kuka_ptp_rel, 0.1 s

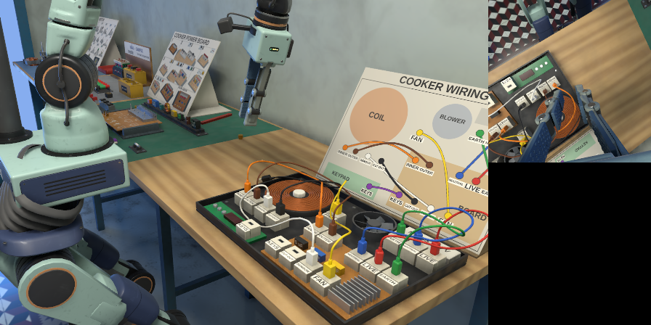R joints 27 13 -18 107 11 74 -32, 325 -225 1010, -8 24 -97, 32 93 21, 25. Torso joints 304. Base. Camera -195 -942 1257, 53 76 -38, 82 -58 0

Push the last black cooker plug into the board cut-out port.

PTP_REL {A1 -1.60, A2 3.51, A3 0.41, A4 -3.87, A5 0.32, A6 2.10, A7 5.35}
